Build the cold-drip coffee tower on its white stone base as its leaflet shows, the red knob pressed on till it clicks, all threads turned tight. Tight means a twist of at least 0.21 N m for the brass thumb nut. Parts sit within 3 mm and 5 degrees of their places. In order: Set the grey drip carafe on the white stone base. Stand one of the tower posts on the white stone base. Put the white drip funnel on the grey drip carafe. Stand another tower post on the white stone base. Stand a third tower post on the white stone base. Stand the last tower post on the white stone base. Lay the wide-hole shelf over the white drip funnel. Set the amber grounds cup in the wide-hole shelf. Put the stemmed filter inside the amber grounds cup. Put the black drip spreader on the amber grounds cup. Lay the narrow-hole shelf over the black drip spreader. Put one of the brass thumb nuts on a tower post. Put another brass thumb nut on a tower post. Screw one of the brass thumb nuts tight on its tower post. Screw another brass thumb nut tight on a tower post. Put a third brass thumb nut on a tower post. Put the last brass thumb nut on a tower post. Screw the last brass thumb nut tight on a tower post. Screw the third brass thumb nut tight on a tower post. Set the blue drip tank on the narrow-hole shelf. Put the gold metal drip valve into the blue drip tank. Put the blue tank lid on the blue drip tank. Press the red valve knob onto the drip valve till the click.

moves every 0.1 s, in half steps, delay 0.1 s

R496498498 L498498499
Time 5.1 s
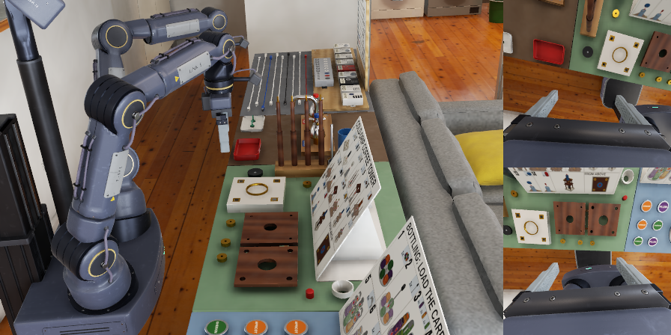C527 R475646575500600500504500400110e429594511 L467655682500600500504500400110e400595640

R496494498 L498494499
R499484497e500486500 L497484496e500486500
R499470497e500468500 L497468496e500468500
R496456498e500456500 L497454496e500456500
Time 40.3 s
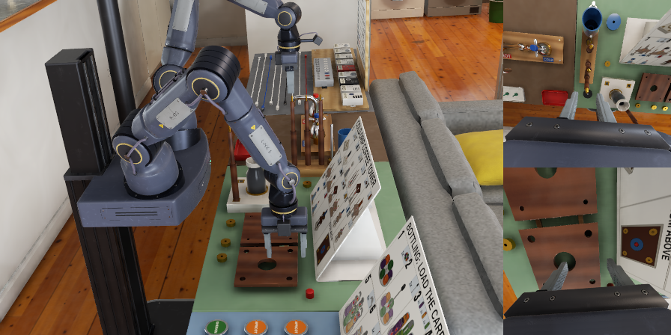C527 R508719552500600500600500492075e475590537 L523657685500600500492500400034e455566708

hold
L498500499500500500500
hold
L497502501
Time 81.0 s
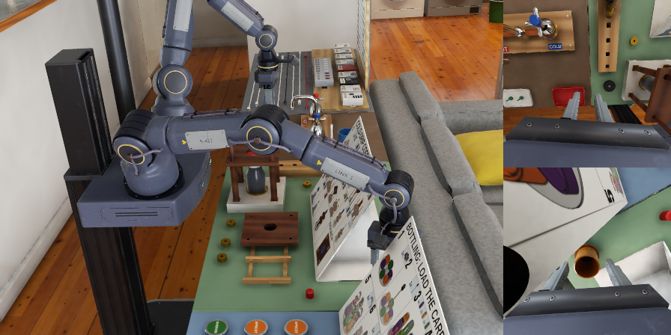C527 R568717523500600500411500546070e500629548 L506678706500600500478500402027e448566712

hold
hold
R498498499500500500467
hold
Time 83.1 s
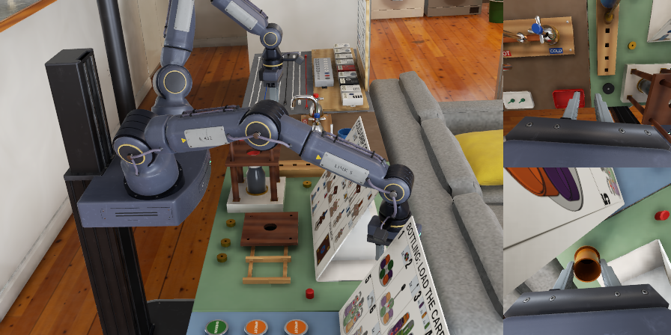C527 R568711523500600500411500546047e499624549 L511676705500600500478500402031e452567712

R486380504500492500500 L603500475
R482384504499490502500 L603502475
R481380505500488500500 L605504471e585546495
R473382508502484501500 L603506470
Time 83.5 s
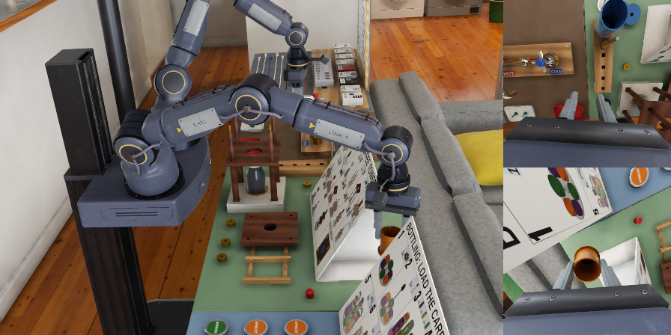C527 R566687524500600500409501541047e494609550 L532676700499600500478500402035e468573712

R468386512502480501500 L602506472
R462388515499474502500 L602508469
R457392520500470500500 L601514466
R449398527500468500500 L597522465
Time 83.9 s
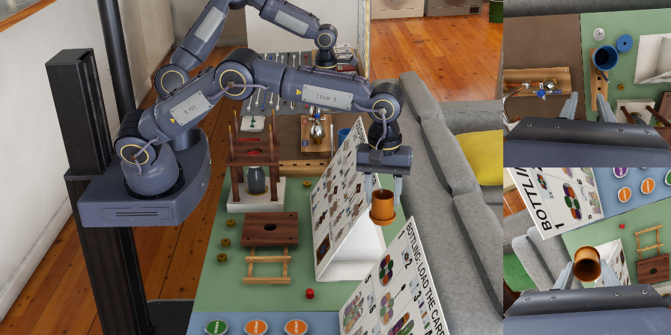C527 R561664526500600500404500528047e487594551 L554678694499600500478500402035e485584709

R443404533500464500500 L593528464
R437412543499460502500 L587540463
R432420554501458503500 L578556466
R428432563501456503500 L566574468
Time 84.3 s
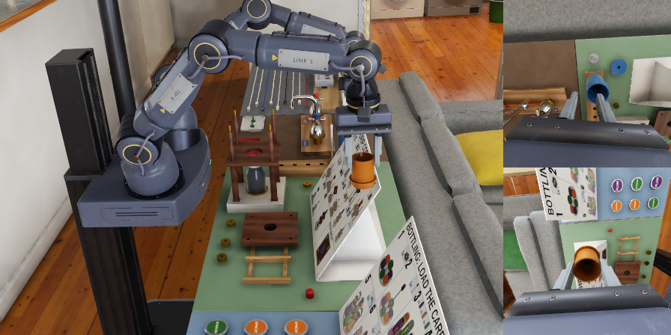C527 R550644532501600500400501503047e473579554 L573684687499600500478500402035e500600700

R426442571500454500500e422450505 L552586472
R425454582500456500500e423458503 L535592478
R428464588500458500500 L521588487
R431474597501460503500 L511572492
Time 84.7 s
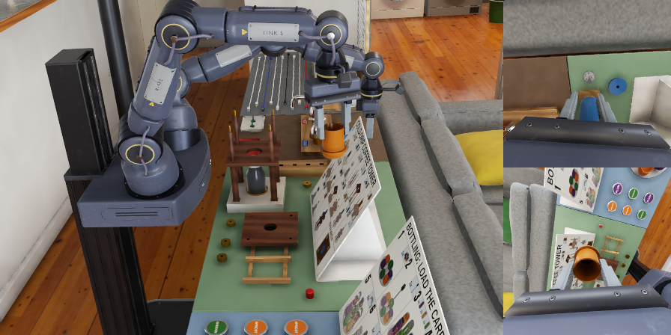C527 R535632546501600500404501472047e456568555 L585700681499600500478500402035e511619692

R434482598501464503500 L505548496
R439490599502466501500 L501524498
R441496602500468500500
R445502604500470500500
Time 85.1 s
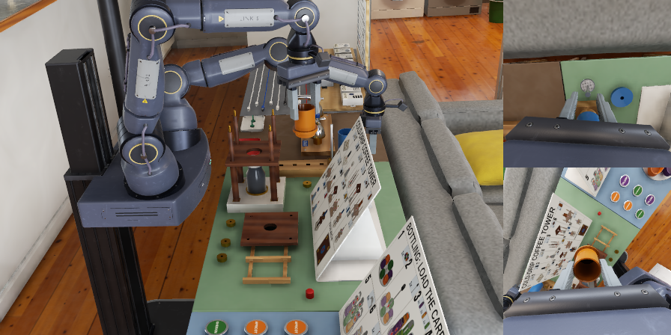C527 R522628566500600500415500447047e443563556 L587712679499600500478500402035e513628689

R447506603500472500500
R450510607502472501500
R453512606502474501500
R454518607502474501500
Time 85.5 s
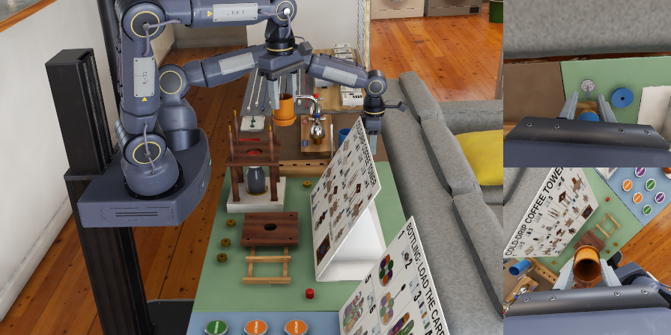C527 R511629587500600500428500431047e438561557 L587712680500600500478500402035e513628689

R457522607500474500500
R459528608500474500500
R463534605500476500500
R464540603502476501500
